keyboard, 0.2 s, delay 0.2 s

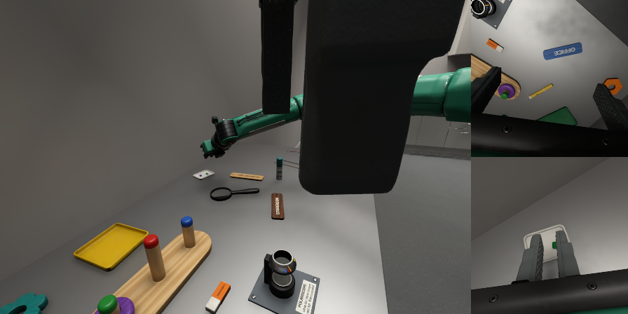R -132 307 867, -45 62 65, 81 -1 58, 16. L 28 16 109, 0 100 0, -4 0 -100, 110. Base. Camera 416, -2 35 94, 100 5 0

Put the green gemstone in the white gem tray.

-
